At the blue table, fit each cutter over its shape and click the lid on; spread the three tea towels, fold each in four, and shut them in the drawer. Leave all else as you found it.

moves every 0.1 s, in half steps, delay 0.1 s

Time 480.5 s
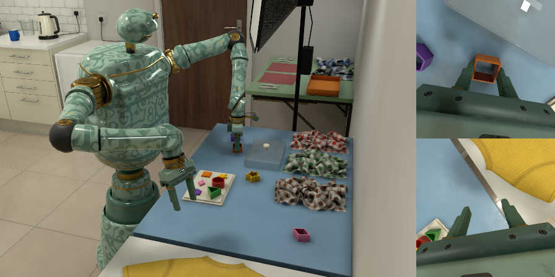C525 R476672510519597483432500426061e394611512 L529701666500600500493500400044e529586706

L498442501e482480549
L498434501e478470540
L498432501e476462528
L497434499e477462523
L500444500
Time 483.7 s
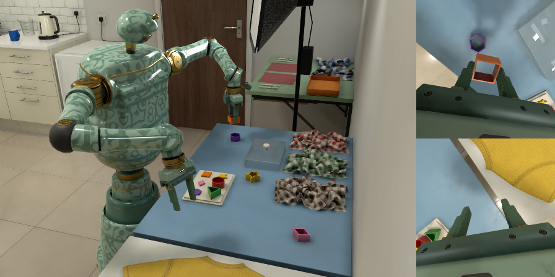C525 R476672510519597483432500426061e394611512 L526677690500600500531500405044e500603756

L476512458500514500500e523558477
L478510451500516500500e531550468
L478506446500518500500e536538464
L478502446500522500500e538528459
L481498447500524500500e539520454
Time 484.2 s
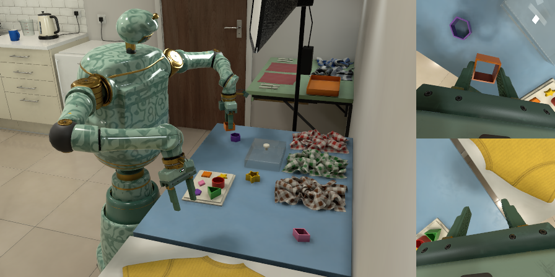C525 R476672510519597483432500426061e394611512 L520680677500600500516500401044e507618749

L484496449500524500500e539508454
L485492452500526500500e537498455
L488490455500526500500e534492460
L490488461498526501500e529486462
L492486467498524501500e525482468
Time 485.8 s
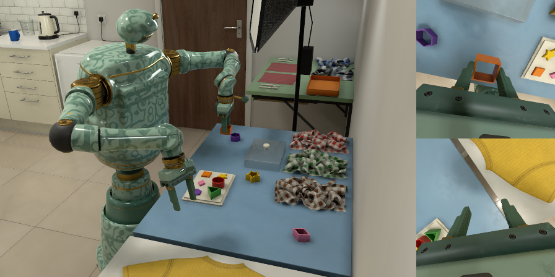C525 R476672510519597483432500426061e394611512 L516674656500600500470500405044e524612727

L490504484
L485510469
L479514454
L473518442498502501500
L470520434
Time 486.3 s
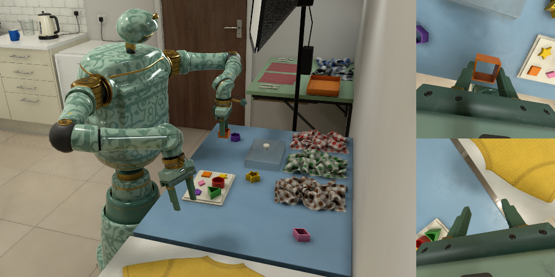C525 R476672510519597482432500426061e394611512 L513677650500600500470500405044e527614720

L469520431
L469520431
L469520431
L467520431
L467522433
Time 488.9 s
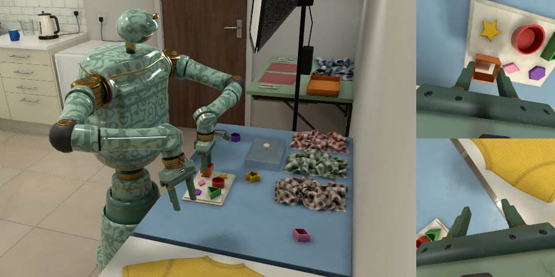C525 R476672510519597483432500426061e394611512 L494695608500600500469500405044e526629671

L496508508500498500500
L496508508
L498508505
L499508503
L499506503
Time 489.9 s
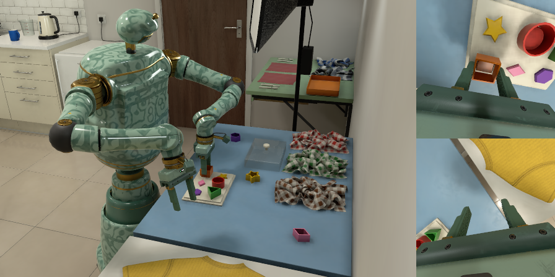C525 R476672510519597483432500426061e394611512 L493699610500600500470500405044e526631673

L500504500
L500506500
L498506501
L498504501
L498504501
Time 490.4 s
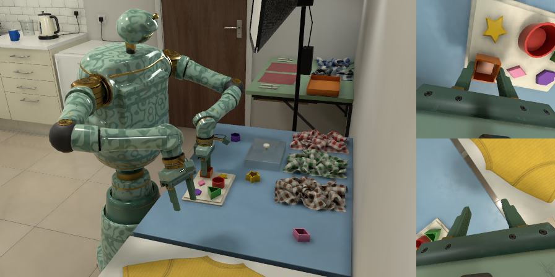C525 R476672510519597483432500426061e394611512 L493701610500600500470500405044e525632673

L501506502
L501508502
L500498500
hold
hold
L498500501
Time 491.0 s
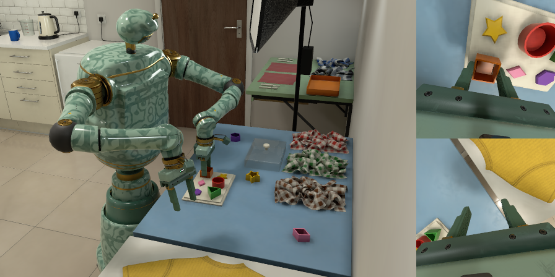C525 R476672510519597483432500426061e394611512 L493701609500600500470500405044e525632673

hold
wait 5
L500500500500500500512
hold
hold
hold
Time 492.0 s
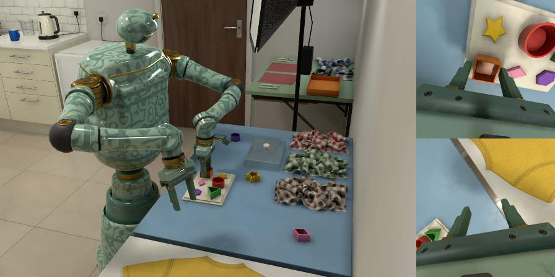C525 R476672510519597483432500426061e394611512 L493701609500600500470500405055e525632672

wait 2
L499490503
L499478503
L499460503
L502448506
L508454523
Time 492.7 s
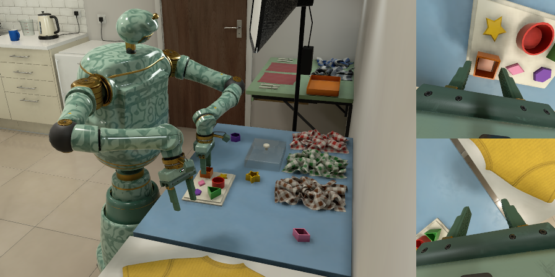C525 R476672510519597483432500426061e394611512 L493696610500600500470500405055e527629672

L516466545500502500500
L525482563500504500500
L530494572501504502503
L532500576503504501500
L532500578502504499500
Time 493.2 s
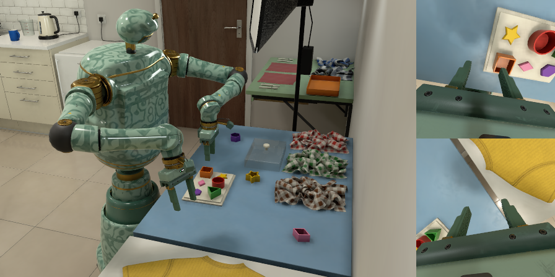C525 R476672510519597483432500426061e394611512 L498689622500600499468499405059e531623687

L532500578502504499500
L530500576500504500500e488500591
L532500576500506500500e482500592
L532500576502504499503
L532500576502504499500
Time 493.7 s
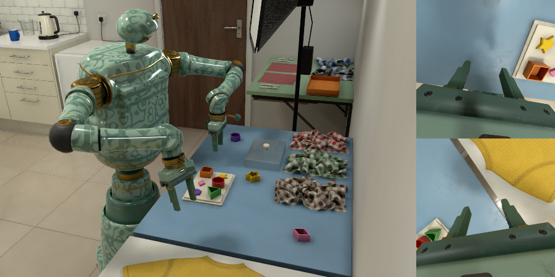C525 R476672510519597483432500426061e394611512 L507689644500600499464499407058e529622712

L532500578502504499500
L532500578500504500500
L532500576500504500500
L530500576502504499500
L530500576502504499503
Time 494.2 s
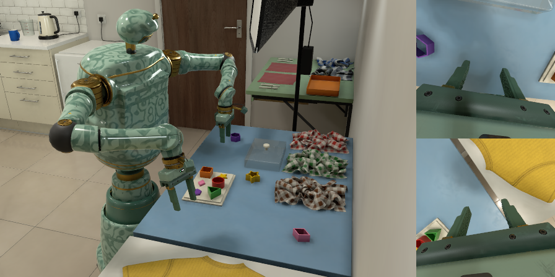C525 R476672510519597483432500426061e394611512 L516689665500600499460499408061e519618735

L532502576500504500500
L532506576500504500504
L530510576502504499500
L527510575502504499500
L523510564
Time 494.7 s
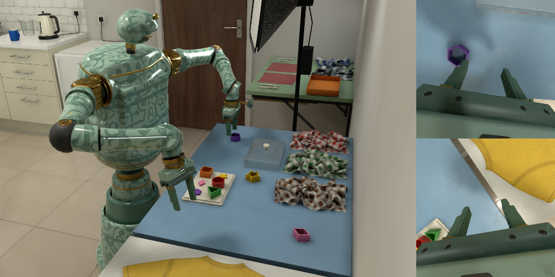C525 R476672510519597483432500426061e394611512 L525690686500600500457499410065e506612751

L518508549500502500500
L512506534
L507504521
hold
L501500502
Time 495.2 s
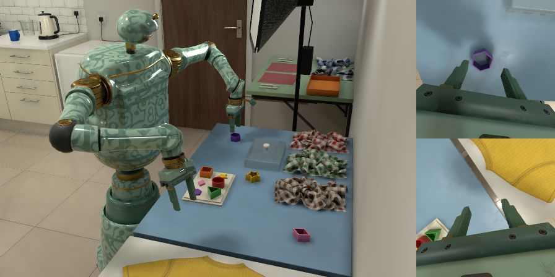C525 R476672510519597483432500426061e394611512 L530692698500600500455499411065e499609757

hold
hold
L498504501
L499512503
L498528505
L498538507502500499497
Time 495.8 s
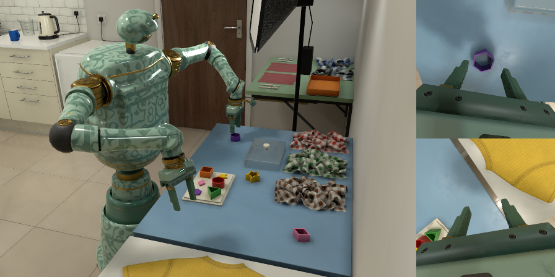C525 R476672510519597483432500426061e394611512 L530694698500600500455500411065e499609757

L498540505
L499534503
L500524500
L500514500
L498508501
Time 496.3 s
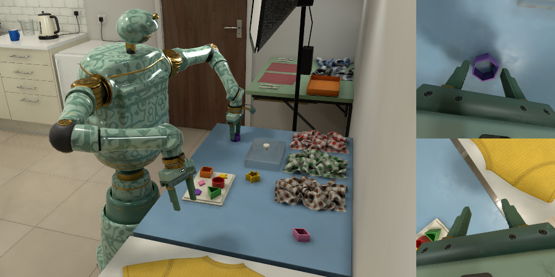C525 R476672510519597483432500426061e394611512 L529703699500600501455501411062e502612755

hold
L500498500
hold
hold
hold
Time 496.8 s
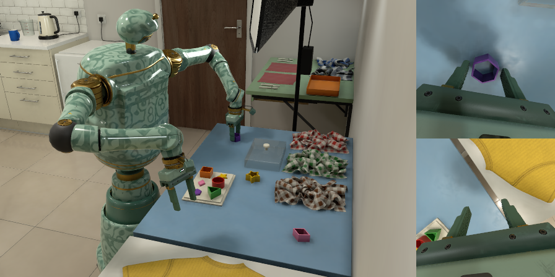C525 R476672510519597483432500426061e394611512 L529704699500600501455501411062e502612755

L500500500500500500497
hold
L498500501498500501497
hold
L500498500500500500497
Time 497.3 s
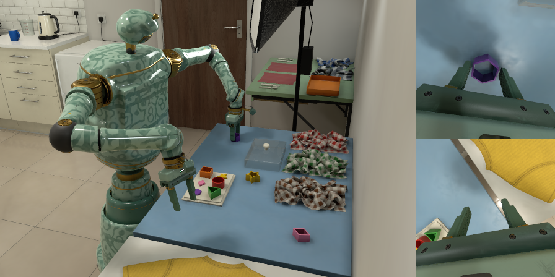C525 R476672510519597483432500426061e394611512 L529704699500600500455500411057e502612755

L500498500
L500500500500500500497
hold
L498498501500500500497
hold
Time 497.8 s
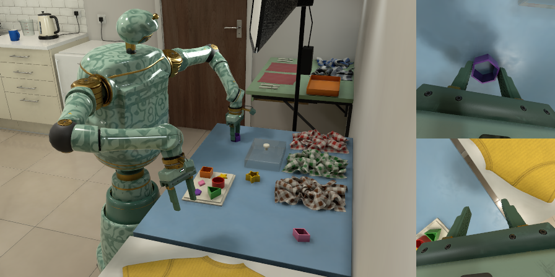C525 R476672510519597483432500426061e394611512 L529704699500600500455500411047e502612755

L500500500500500500497
L500500500
L500500500500500500497
hold
L500500500500500500497
hold
hold
L500500500500500500497
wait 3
L498492501
L497480499
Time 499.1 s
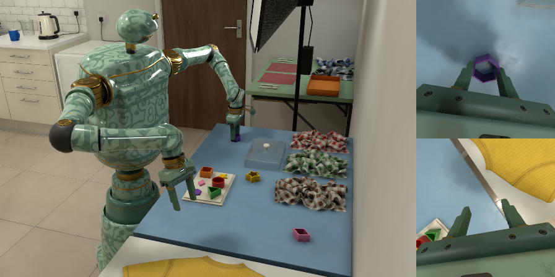C525 R476672510519597483432500426061e394611512 L529704699500600500455500411045e502612755

L497460499
L497444497
L493440488
L488446472500502500500
L482468449500504500500
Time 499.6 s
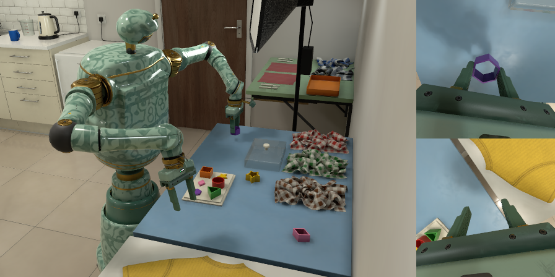C525 R476671510519597483432500426061e394611512 L529693698500600500455500411045e499609757

L474490429500506500500
L469500420500508500500
L469500420500508500500e556520448
L470498422500508500500e555522440
L471498421499506498500e553520436
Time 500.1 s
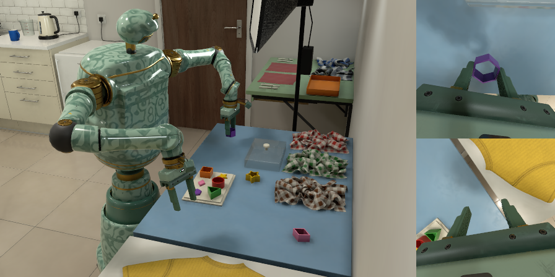C525 R476672510519597482432500426061e394611512 L522689679500600500450500413045e510614747

L469500420498506501500e550524431
L469498420498508501500e547522424
L469500420500508500500
L470498422500508500500
L470498422498506501500
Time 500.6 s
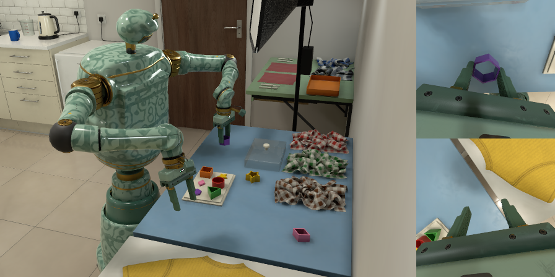C525 R476672510519597482432500426061e394611512 L513689657500600500444500417045e523620727

L470498422498506501500
L469500420500508500500
L469500420500508500500
L470498422498508501500
L470498422497508499500
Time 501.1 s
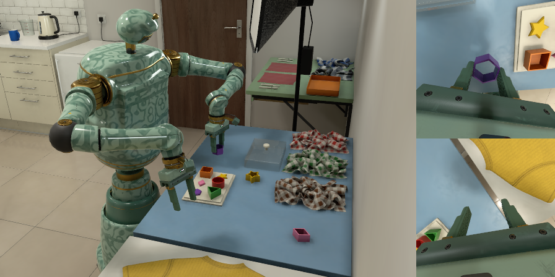C525 R476672510519597482432500426061e394611512 L505689635500600501439501421045e530623701

L470498422499506498500
L470498422500506500500
L469498420498508501500
L469498420498508501500
L470498422498508501500e476510422
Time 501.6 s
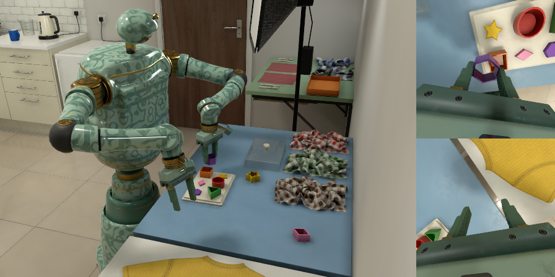C525 R476672510519597483432500426061e394611512 L497689613500600501433501426045e529624676

L470498422497508499500e471512425
L470500422497506499500
L471500421498506501500
L472504423500506500500
L472512429499506498500
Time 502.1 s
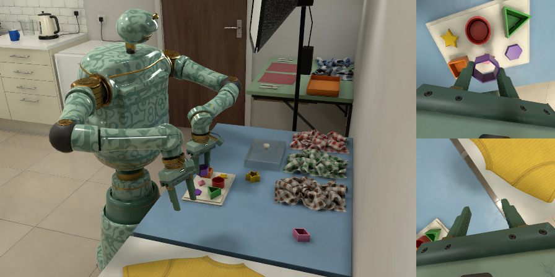C525 R476672510519597483432500426061e394611512 L488689591500600500428500430045e520626655

L479524448
L486532467498502501500
L493528479
L496518489
L499506496
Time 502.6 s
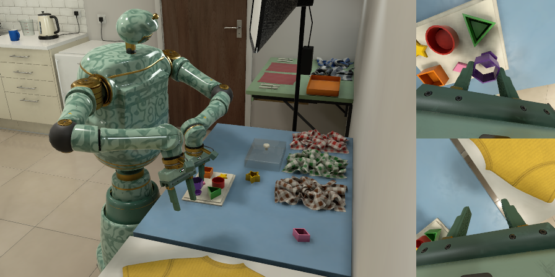C525 R476672510519597483432500426061e394611512 L483695578500600501426500432045e511630643

hold
hold
L500500500
hold
L498502501
L497504499
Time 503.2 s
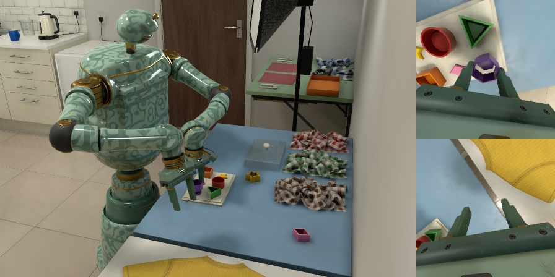C525 R476672510519597483432500426061e394611512 L483696577500600500426500432045e510631643

L499506498
L499506498
L500504500
L499504503
L501504502
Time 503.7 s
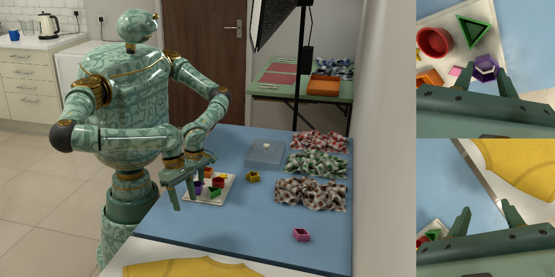C525 R476672510519597483432500426061e394611512 L483698577500600500426500432045e509632643

L500504500
L500504500
L498506501
L498506501
L498504501
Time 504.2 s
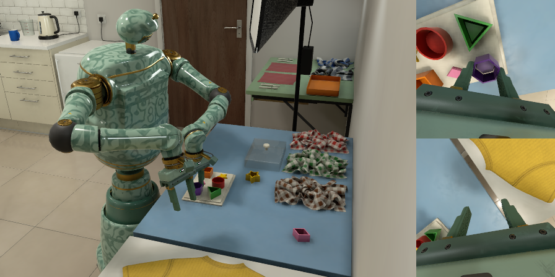C525 R476672510519597483432500426061e394611512 L483700577500600500426500432045e509633643

L501504502
L501504502
L500504500
L500506500
L498506501
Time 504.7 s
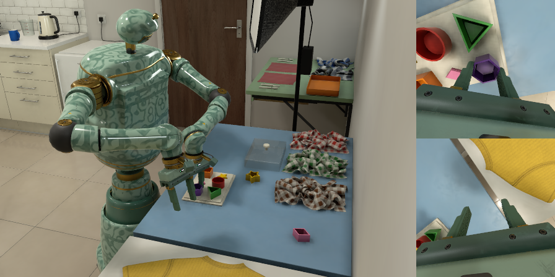C525 R476672510519597483432500426061e394611512 L483701577500600500426500432045e509634643

L500500500
hold
hold
L499498503
hold
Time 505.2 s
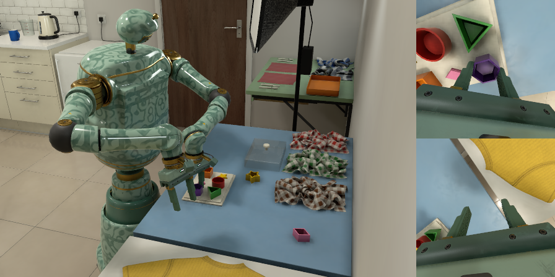C525 R476672510519597483432500426061e394611512 L483701577500600500426500432045e509634643

hold
L500500500500500500512
hold
hold
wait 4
L499490503
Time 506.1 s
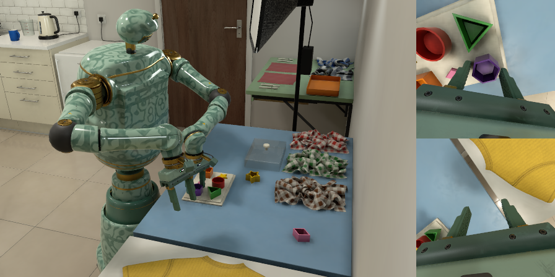C525 R476672510519597483432500426061e394611512 L483701577500600500426500432057e509634643

L499476503
L501458502
L503444503
L524450513498502501500
L549468523500504500504
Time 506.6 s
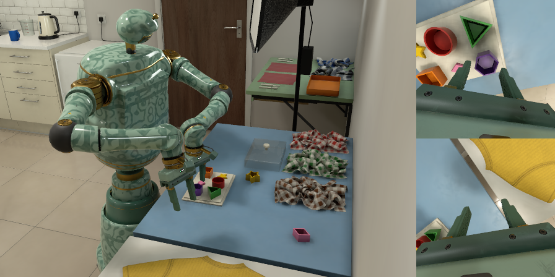C525 R476672510519597483432500426061e394611512 L483693577500600500426500432057e511628643

L567484533500504500500
L576494539500504500500
L580500539500504500500
L580500539502504499505
L580500539502504499500
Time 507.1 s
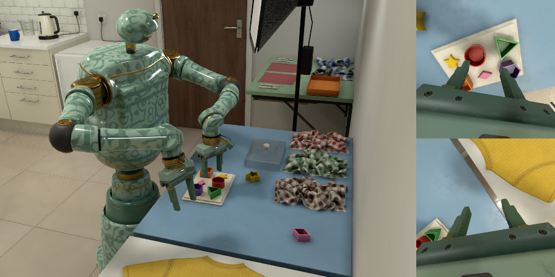C525 R476672510519597483432500426061e394611512 L501688586500600499424499435061e521626655

L580498539500506500500
L580500539500506500500
L580500539500504500505
L580502539500504500500
L577506536502504499500
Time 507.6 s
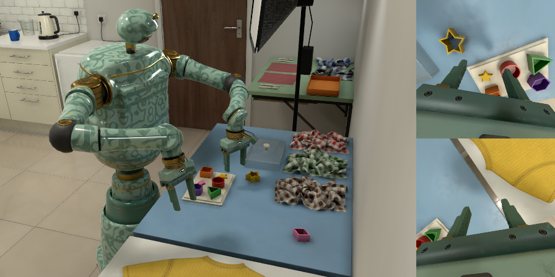C525 R476672510519597483432500426061e394611512 L523688596499600499421499439071e526626668

L564512530
L549516525499502498503
L531514516499502498500
L519508510
L508502504
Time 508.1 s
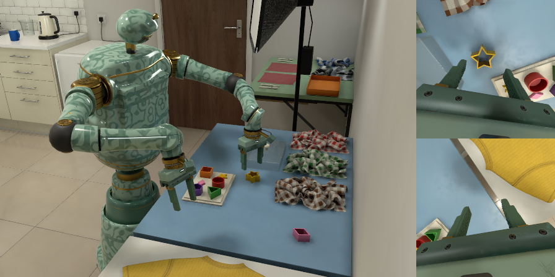C525 R476672510519597483432500426061e394611512 L539692604500600499419499441074e528628675

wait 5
L498498501
hold
hold
L501506502
L503514501500500500497
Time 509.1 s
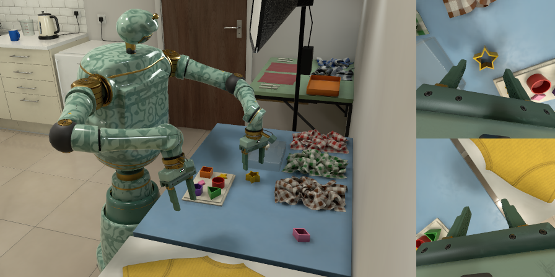C525 R476672510519597483432500426061e394611512 L540692604500600500419500441074e528628675

L503528501
L503540501500498500500
L503542501500498500497
L501538502500500500500
L500526500
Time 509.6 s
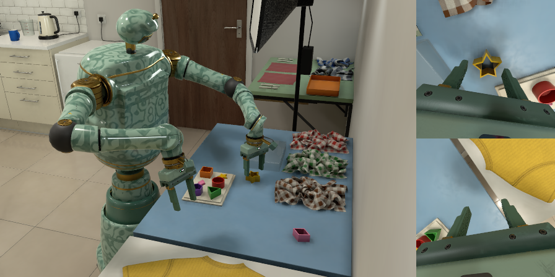C525 R476672510519597483432500426061e394611512 L541701605500600500420500440068e526632674

L500514500
L500506500
hold
hold
hold
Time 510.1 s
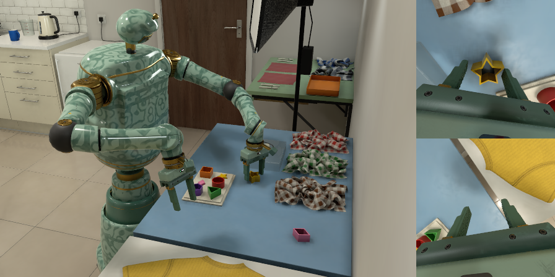C525 R476672510519597483432500426061e394611512 L541705604500600500420500441068e525634673

L499498503500500500497
hold
L500498500500500500497
hold
L500498500500500500497
L498500501
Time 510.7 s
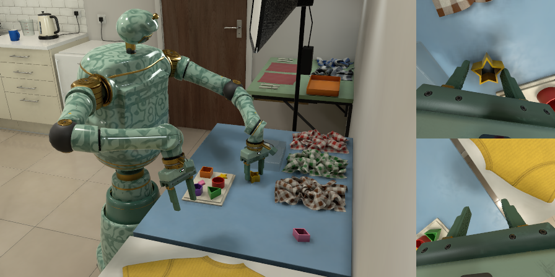C525 R476672510519597483432500426061e394611512 L541705605500600500420500441062e525634673

L498500501500500500497
hold
L500498500500500500497
hold
L500498500500500500497
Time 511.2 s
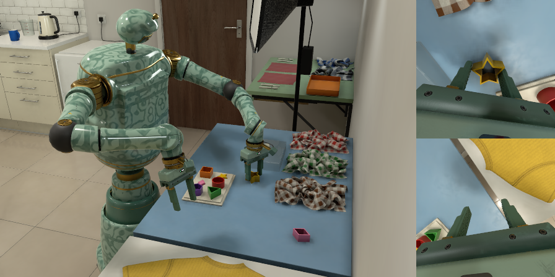C525 R476672510519597483432500426061e394611512 L541705605500600500420500441053e525634673

hold
L499500503499500498497
hold
L498500501500500500497
L500500500
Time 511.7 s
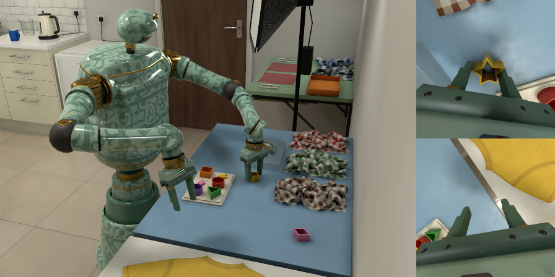C525 R476672510519597483432500426061e394611512 L541705605500600500420500441052e525634673

hold
hold
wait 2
L498490501
L498478501
L496460501
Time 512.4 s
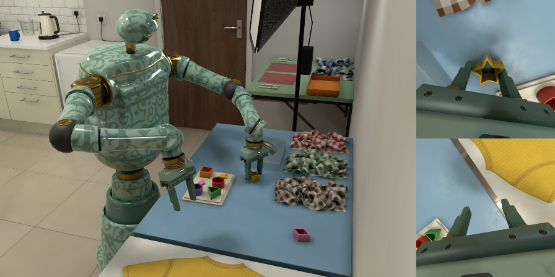C525 R476672510519597483432500426061e394611512 L541703605500600500419500441052e525634673

L490448502
L471452502
L448468502
L429484502
L420494503
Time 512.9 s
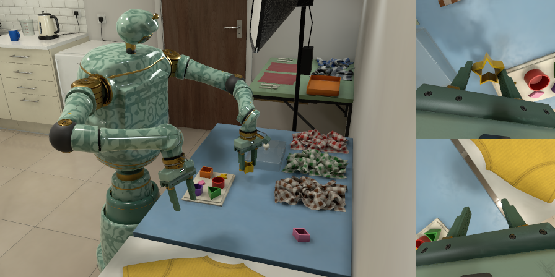C525 R476672510519597483432500426061e394611512 L533693605500600500420500441052e528629676

L416500503
L418502502
L433506503500502500500
L452512502
L472516499
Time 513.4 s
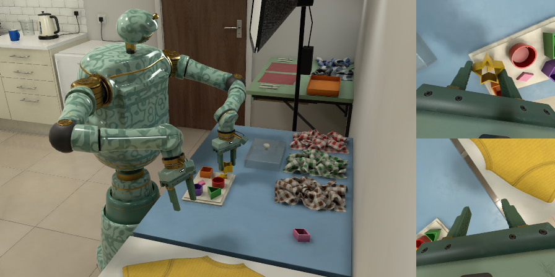C525 R476672510519597483432500426061e394611512 L513693605501600500419501441052e528629676

L487514498
L494508500501500502500
hold
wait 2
L501500502
L501504504
